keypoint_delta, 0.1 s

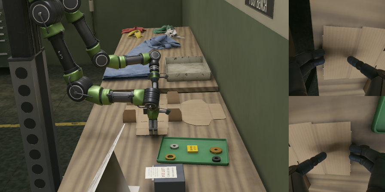R 10 807 1660, 1 99 12, -4 12 -99, 50, tips 0 -32 130, 12 35 132, -12 35 132. L 31 807 2169, 0 99 -11, -4 -11 -99, 50, tips 0 32 130, 12 -35 132, -12 -35 132. Base. Camera 819, -2 35 94, 100 5 0

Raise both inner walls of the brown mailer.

R500477507499500490500499519t500500500i500492498m500492498 L499477494498500508498499478t500500500i500508498m500507499 B500500500
